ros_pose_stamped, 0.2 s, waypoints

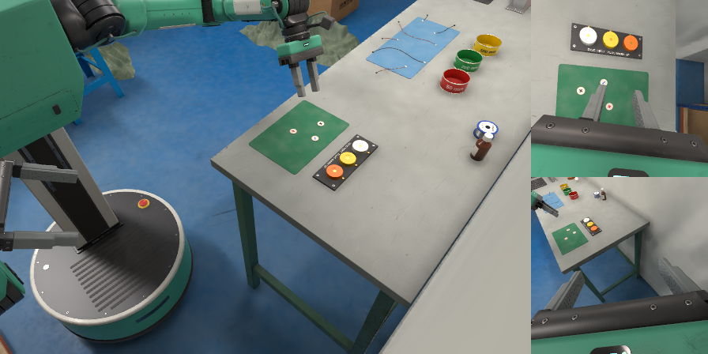R 529 -22 1125, 37 79 -49, 91 -41 4, 110. L 448 579 955, 52 -19 -83, -4 -98 20, 40. Camera 970 -21 1579, -48 41 -78, 68 74 -3
right_pose: {position: {x: 0.5292, y: -0.0223, z: 1.1247}, orientation: {x: -0.719, y: -0.479, z: -0.431, w: 0.259}}
right_gripper: {position: 0.1100}
left_pose: {position: {x: 0.4478, y: 0.5787, z: 0.9553}, orientation: {x: 0.957, y: 0.009, z: 0.271, w: 0.099}}
left_gripper: {position: 0.0401}

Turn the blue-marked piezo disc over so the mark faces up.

right_pose: {position: {x: 0.5292, y: -0.0225, z: 1.1248}, orientation: {x: -0.719, y: -0.479, z: -0.431, w: 0.260}}
left_pose: {position: {x: 0.4644, y: 0.5841, z: 0.9105}, orientation: {x: 0.970, y: 0.050, z: 0.232, w: 0.052}}
